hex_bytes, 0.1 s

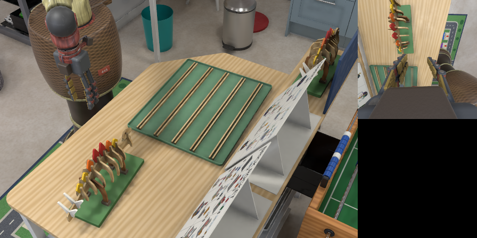R -333 857 964, 1 100 1, -90 0 43, 60. Base. Camera 1171, -2 71 71, 100 3 0

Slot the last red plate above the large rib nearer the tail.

done
